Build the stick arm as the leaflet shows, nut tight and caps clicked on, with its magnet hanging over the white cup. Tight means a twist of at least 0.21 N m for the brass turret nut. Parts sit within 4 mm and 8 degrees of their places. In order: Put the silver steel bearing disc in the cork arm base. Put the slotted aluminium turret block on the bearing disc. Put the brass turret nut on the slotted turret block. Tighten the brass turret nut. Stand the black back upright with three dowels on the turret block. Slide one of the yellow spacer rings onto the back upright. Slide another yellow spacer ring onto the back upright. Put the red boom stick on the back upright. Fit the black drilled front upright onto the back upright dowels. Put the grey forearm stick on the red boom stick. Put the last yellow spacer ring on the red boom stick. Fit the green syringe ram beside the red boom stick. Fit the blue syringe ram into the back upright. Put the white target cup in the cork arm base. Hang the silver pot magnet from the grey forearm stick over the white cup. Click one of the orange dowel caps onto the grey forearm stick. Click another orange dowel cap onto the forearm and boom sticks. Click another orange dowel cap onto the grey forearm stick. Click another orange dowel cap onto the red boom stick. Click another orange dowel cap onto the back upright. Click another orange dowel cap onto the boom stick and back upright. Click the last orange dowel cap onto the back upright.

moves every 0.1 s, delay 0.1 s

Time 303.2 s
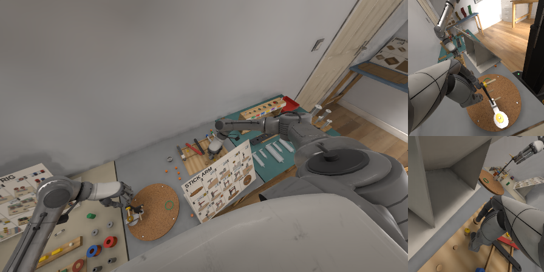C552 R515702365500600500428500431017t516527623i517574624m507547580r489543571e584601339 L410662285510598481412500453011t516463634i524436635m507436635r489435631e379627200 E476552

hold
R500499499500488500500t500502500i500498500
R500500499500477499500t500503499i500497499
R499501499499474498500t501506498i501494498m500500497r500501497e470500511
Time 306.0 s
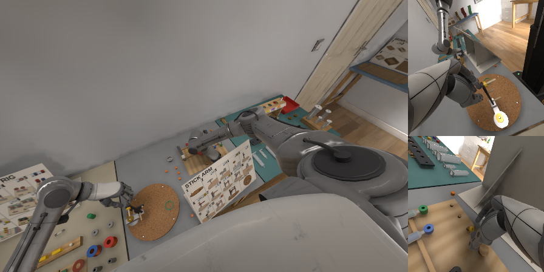C552 R514708363508599511583500444014t516529622i518572624m507547580r489543571e548602347 L410662285510598481412500453011t516463634i524436635m507436635r489435631e379627200 E476552

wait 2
R501499499
R501500499
R502504500499499502500
R503508500497498503500
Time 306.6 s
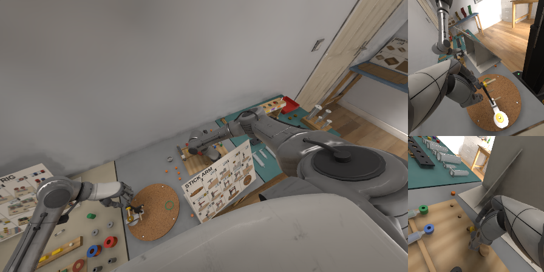C552 R514708363508599511583500444014t516529622i518572624m507547580r489543571e548603347 L410662285510598481412500453011t516463634i524436635m507436635r489435631e379627200 E476552

R503509500
R502508500498499501500
R501507500
R501505500
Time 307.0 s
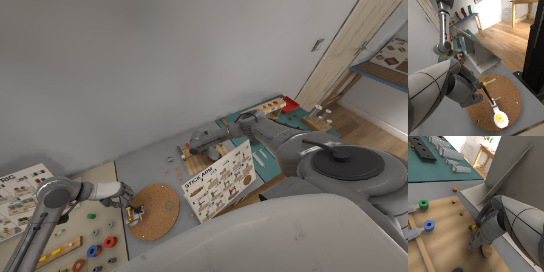C552 R515713364505600507584500446014t516529622i518572624m507547580r489543571e547605345 L410662285510598481412500453011t516463634i524436635m507436635r489435631e379627200 E476552

R501503499
hold
hold
hold
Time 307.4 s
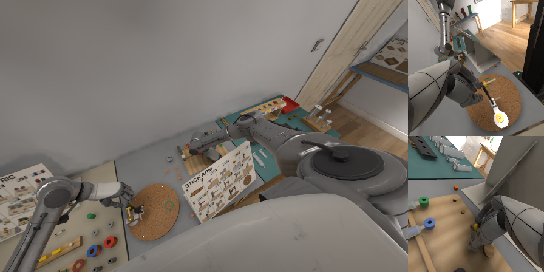C552 R515714364505600507584500446014t516529622i518572624m507547580r489543571e547606345 L410662285510598481412500453011t516463634i524436635m507436635r489435631e379627200 E476552

hold
hold
R500499499t500502500i500498500
Rt501505500i501495500
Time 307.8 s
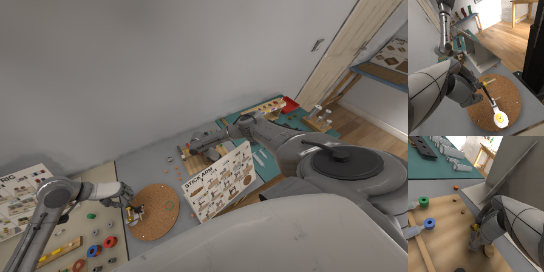C552 R515714364505600507584500446014t516529622i518572624m507547580r489543571e547606345 L410662285510598481412500453011t516463634i524436635m507436635r489435631e379627200 E476552

hold
R501499499t501505500i501495500
Rt501505500i500495500
Rt501505500i500495500
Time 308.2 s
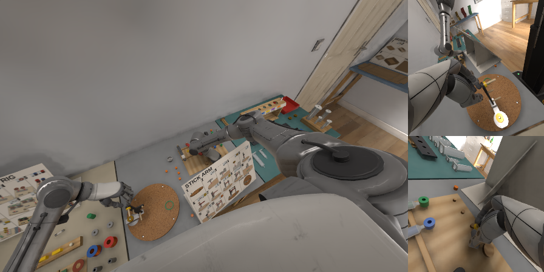C552 R515714363505600507584500446007t517534622i519567624m507547580r489543571e547606345 L410662285510598481412500453011t516463634i524436635m507436635r489435631e379627200 E476552

Rt500502500i500495500
Rt500502499i500497499r500500499
Rt500505498i501495497m500500497r500500497
Rt500506498
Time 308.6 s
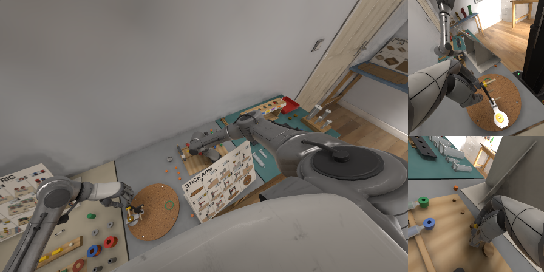C552 R515714363505600507584500446004t517536623i518565624m507547580r489543571e547606345 L410662285510598481412500453011t516463634i524436635m507436635r489435631e379627200 E476552

Rt500507498i501494497m500500496r500500497
Rt501507498m500500497r500500497
Rt500507498m500500497r500500497
Rt500507498m500500497r500500497
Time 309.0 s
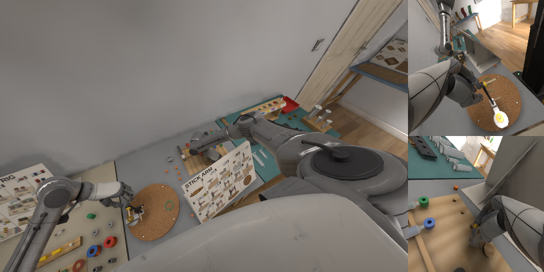C552 R515714363505600507584500446003t517537622i519564623m507547575r489543567e547606345 L410662285510598481412500453011t516463634i524436635m507436635r489435631e379627200 E476552

hold
Rt500506498m500500497r500501497
hold
R501498500t500506498m500500497r500501497
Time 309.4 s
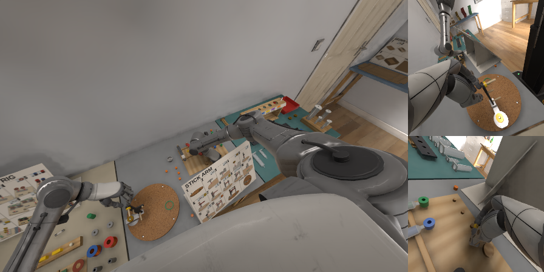C552 R515714363505600507584500446003t517537622i519564623m507547572r489544563e547606345 L410662285510598481412500453011t516463634i524436635m507436635r489435631e379627200 E476552

R501496500
R501496501t500506498m500501497r500501498
R501497501
R502498502
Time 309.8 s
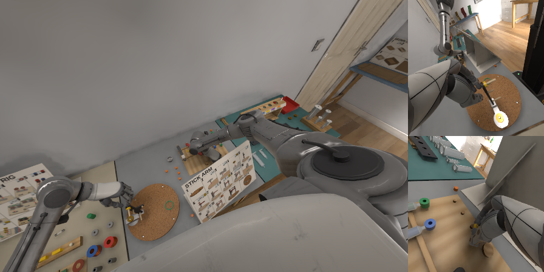C552 R515713364505600507584500446003t517537622i519564623m507548569r489545561e547605345 L410662285510598481412500453011t516463634i524436635m507436635r489435631e379627200 E476552

R503499502t500506498m500501499r500501499
R503499502
R503500502
R502500502
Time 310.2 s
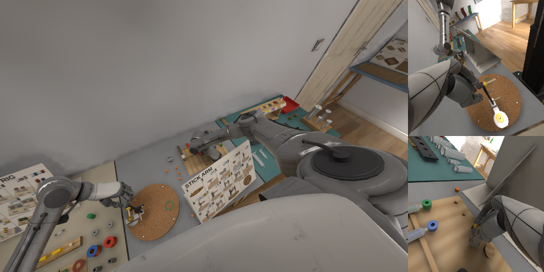C552 R515713365505600507584500446003t517537622i519564623m507549568r489546560e547605345 L410662285510598481412500453011t516463634i524436635m507436635r489435631e379627200 E476552

R502500501
R501501500
hold
R501501499
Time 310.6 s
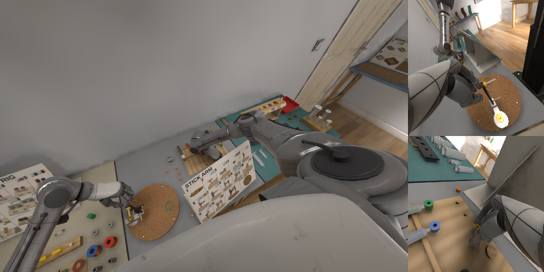C552 R516713366505600507584500446003t517537622i519564623m507549567r489546560e547605345 L410662285510598481412500453011t516463634i524436635m507436635r489435631e379627200 E476552

hold
hold
hold
Rt500503499i501497499
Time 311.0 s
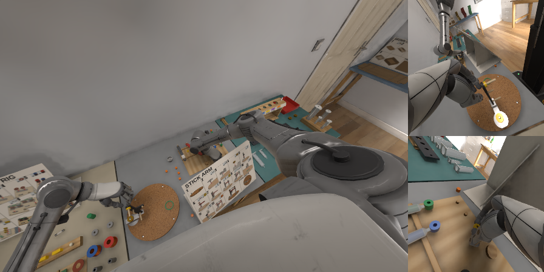C552 R516713366505600507584500446003t517537622i519564623m507549567r489546560e547605345 L410662285510598481412500453011t516463634i524436635m507436635r489435631e379627200 E476552

Rt500500501i500499500
Rt500499500i500501500
hold
Rt500499499i500501499
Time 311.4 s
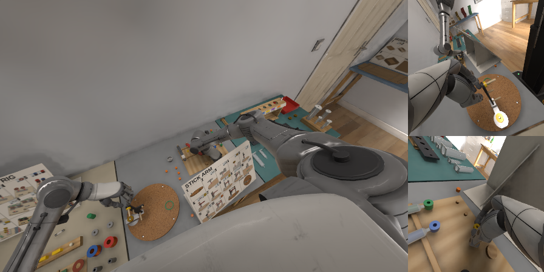C552 R516713366505600507584500446005t517535623i519565624m507549567r489546560e547605345 L410662285510598481412500453011t516463634i524436635m507436635r489435631e379627200 E476552

Ri500501500
Rt499495500i499505500m500500501r500500501
Rt499492500i499508500m500499506r500498505
Rt499494500r500498508
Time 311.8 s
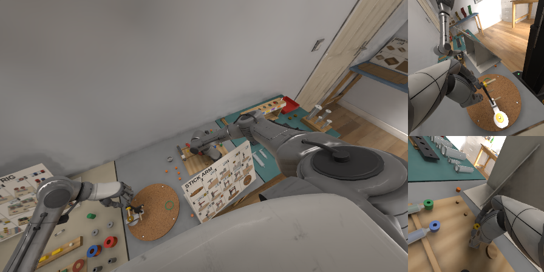C552 R516714366505600507584500446012t517531622i518570623m507548569r489546561e547605345 L410662285510598481412500453011t516463634i524436635m507436635r489435631e379627200 E476552

Rm500500506r500498508
Rt500499500m500500506r500499506
Rm500500506
R500497499m500499505r500500502
